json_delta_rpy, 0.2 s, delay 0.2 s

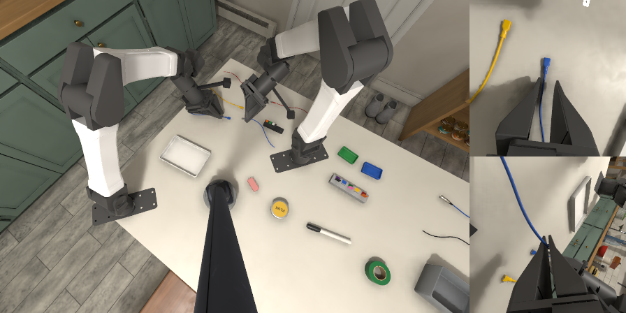R 222 -160 58, -22 78 -59, -44 46 77, 5. L 293 -77 23, -29 -36 -89, -85 53 6, 20. Camera -106 -16 619, 35 -10 -93, -28 -96 0

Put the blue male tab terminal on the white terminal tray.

{"right": {"position": {"x": 4.7, "y": 22.7, "z": -1.4}, "rotation": {"roll": -5.2, "pitch": -3.8, "yaw": 6.0}, "grip": 0.00}, "left": {"position": {"x": 21.4, "y": 33.2, "z": 17.3}, "rotation": {"roll": -0.3, "pitch": -3.3, "yaw": -0.4}, "grip": 0.86}}
